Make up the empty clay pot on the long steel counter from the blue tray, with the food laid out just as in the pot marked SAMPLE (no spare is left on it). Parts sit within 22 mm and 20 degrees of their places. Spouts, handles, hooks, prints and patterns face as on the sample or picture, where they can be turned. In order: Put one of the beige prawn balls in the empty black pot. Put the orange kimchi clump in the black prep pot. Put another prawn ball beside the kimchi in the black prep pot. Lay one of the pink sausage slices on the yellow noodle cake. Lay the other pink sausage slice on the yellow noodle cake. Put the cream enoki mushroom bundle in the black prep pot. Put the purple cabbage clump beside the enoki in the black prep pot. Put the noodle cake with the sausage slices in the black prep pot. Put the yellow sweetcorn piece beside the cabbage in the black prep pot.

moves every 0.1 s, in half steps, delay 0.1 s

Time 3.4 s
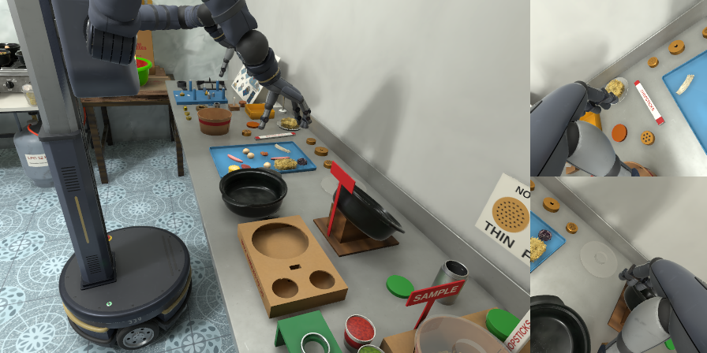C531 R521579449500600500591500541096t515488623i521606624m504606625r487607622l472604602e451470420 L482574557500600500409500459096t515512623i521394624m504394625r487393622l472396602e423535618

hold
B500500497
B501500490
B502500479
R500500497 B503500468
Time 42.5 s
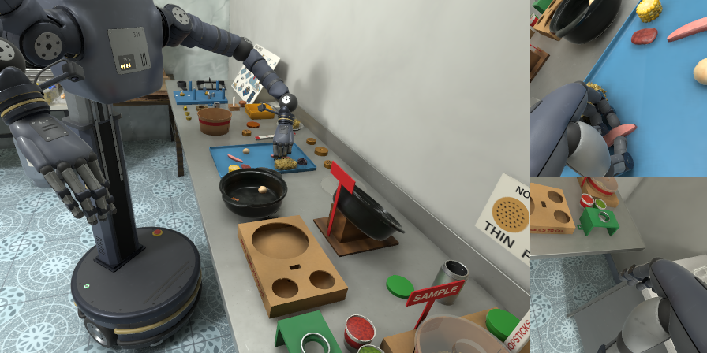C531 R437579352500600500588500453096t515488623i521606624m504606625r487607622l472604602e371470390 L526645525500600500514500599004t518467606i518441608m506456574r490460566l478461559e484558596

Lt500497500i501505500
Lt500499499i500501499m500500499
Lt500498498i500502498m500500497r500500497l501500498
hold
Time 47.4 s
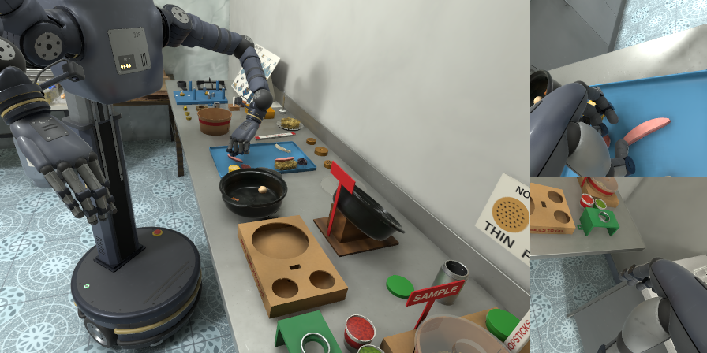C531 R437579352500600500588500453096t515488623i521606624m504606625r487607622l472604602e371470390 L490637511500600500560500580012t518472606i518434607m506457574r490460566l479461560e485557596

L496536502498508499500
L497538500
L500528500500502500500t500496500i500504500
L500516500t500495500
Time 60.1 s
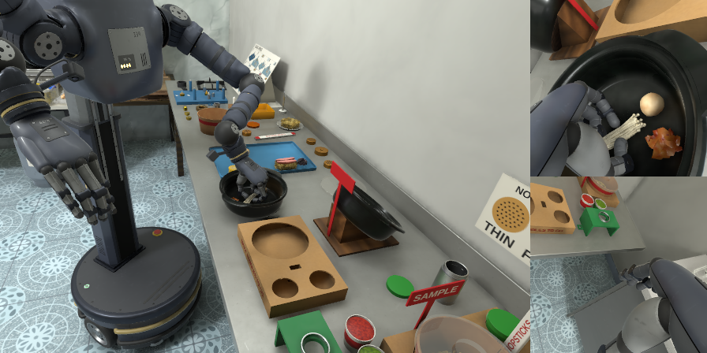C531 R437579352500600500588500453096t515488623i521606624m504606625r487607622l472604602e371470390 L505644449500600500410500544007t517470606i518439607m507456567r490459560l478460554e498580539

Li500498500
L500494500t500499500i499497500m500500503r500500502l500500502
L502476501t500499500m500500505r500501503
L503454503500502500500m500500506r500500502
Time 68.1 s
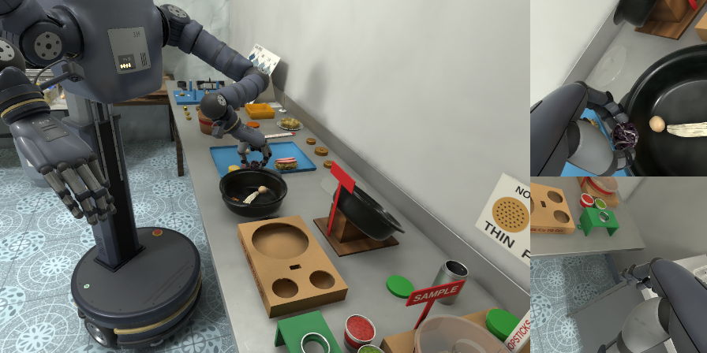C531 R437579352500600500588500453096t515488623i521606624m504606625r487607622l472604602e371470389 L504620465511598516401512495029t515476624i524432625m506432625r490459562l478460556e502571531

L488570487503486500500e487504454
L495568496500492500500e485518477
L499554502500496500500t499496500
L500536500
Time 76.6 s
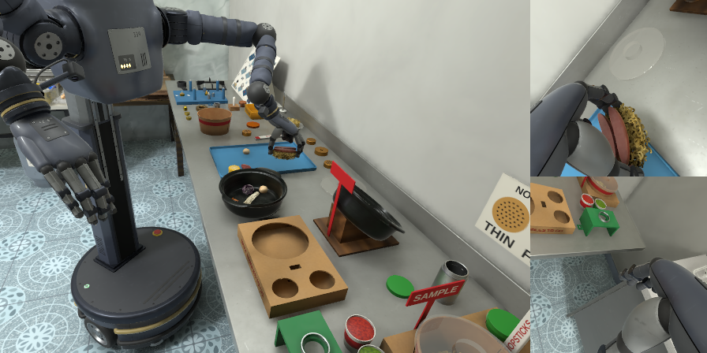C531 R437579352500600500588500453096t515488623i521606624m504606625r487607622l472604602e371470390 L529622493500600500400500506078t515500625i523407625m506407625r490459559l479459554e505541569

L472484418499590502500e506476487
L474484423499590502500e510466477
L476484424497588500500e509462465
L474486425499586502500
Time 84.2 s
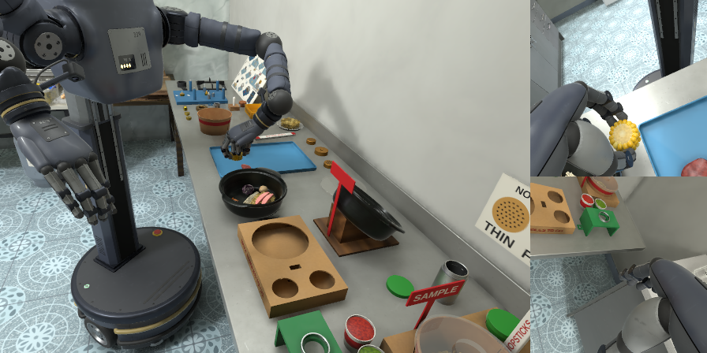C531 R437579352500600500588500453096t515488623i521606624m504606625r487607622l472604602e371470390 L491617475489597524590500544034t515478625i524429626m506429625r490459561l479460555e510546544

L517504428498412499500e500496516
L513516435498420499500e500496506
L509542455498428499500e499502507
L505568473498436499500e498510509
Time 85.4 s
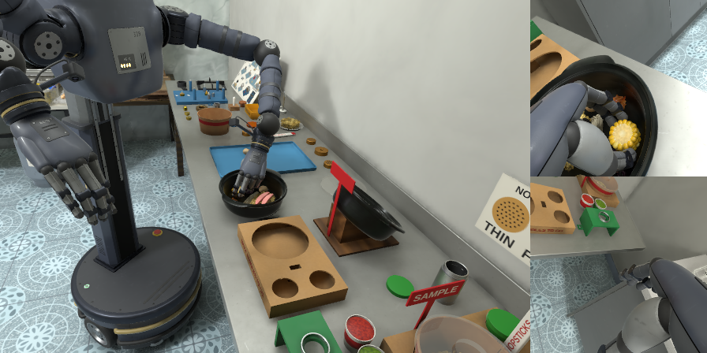C531 R437579352500600500588500453096t515488623i521606624m504606625r487607622l472604602e371470389 L495638455474597502510500600034t515478625i524429626m506429625r490459561l479460555e509552546

Lt500502500i500497500m500497500
Lt500503500i500496500m500496500
hold
Lr500500502l500500502
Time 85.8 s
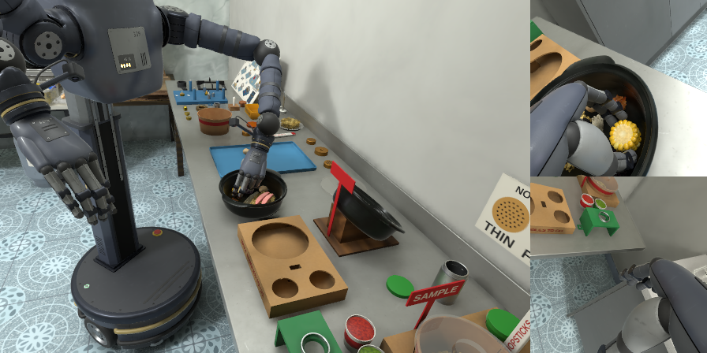C531 R437579352500600500588500453096t515488623i521606624m504606625r487607622l472604602e371470389 L495638455474597502510500600038t514480625i524426626m506427625r490459561l479460555e509552546

L499498502r500501503l500501502
L499488502t501500499r500501504l500501503
L502476501r500500502
L502460501501500498500r500500502l500500502
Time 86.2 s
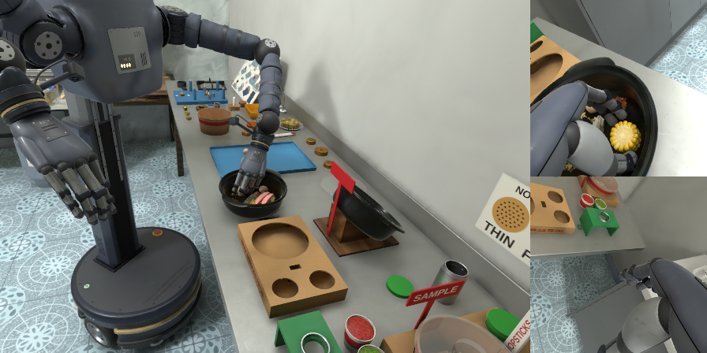C531 R437579352500600500588500453096t515488623i521606624m504606625r487607622l472604602e371470389 L495636455474597502510500600041t515482624i524425626m506425625r491460564l479461558e509551546

L500448503e506458508
L499438507500500494500e505446515
L502430513499500489500e504436517
L504426520497500485500e499430528
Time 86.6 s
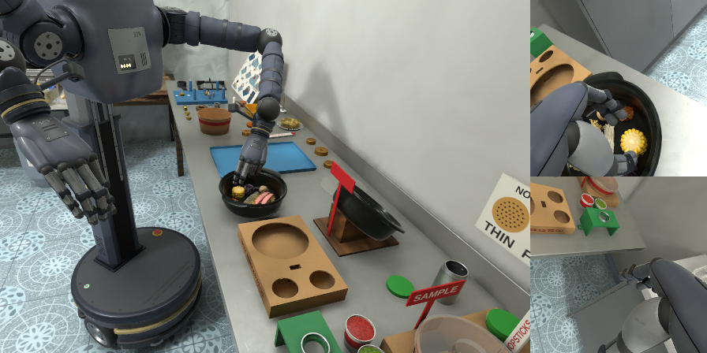C531 R437579352500600500588500453096t515488623i521606624m504606625r487607622l472604602e371470389 L495624456477597502509500600041t515482624i524425626m506425625r491460565l478461559e510543549

L506426526499500483500t500504500i500496499m500495500e495430530
L508430531499500483500t500513500i500487499m500487500e491434535
L508438533499500483500t500519501i500481500m500481500
L508448533499502486500
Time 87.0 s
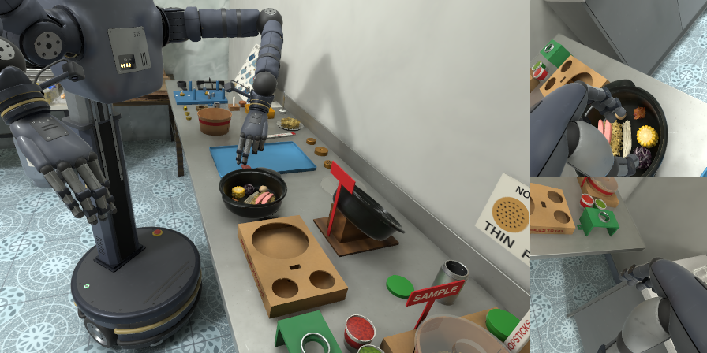C531 R437579352500600500588500453096t515488623i521606624m504606625r487607622l472604602e371470389 L497609462490599501509500600057t515489624i524417625m506417625r491460565l478461559e509528555

L510454532499502489500
L509462529499500492500
L508468525501500493500
L506476521501500496500
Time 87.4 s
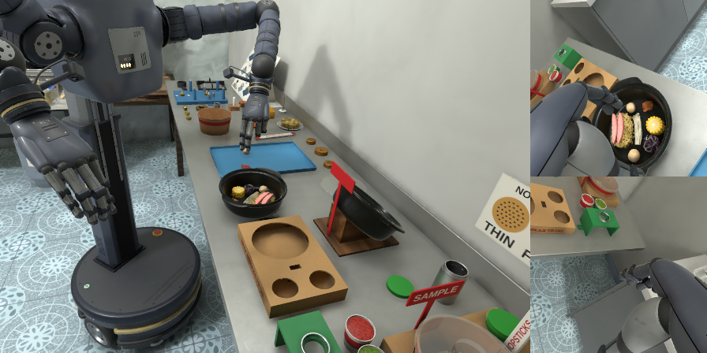C531 R437579352500600500588500453096t515488623i521606624m504606625r487607622l472604602e371470389 L499600468498600500510500600081t515501625i524405626m506406625r491460565l478461559e506522565

L505480515500500497500
L503488508
L502496504
hold
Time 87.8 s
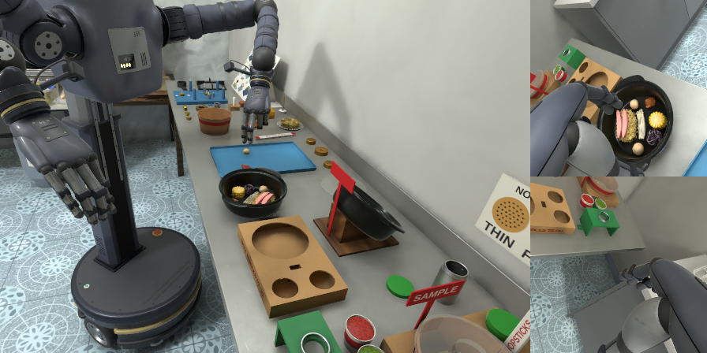C531 R437579352500600500588500453096t515488623i521606624m504606625r487607622l472604602e371470389 L500597471500600500510500600081t515501625i524405626m506406625r491460565l478461559e504520569

hold
hold
hold
hold
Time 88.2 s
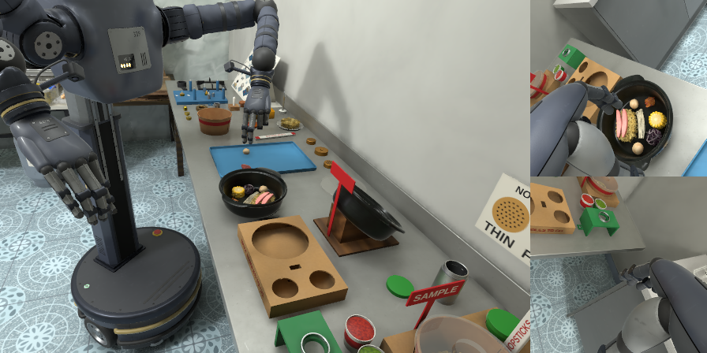C531 R437579352500600500588500453096t515488623i521606624m504606625r487607622l472604602e371470389 L500597471500600500510500600081t515501625i524405626m506406625r491460565l478461559e504520569

hold
hold
hold
hold
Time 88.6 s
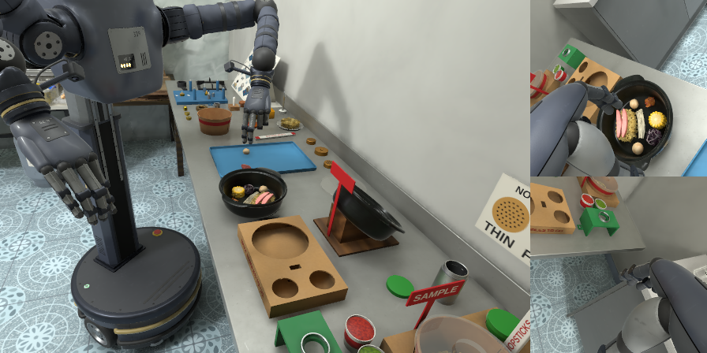C531 R437579352500600500588500453096t515488623i521606624m504606625r487607622l472604602e371470389 L500597471500600500510500600081t515501625i524405626m506406625r491460565l478461559e504520569

done
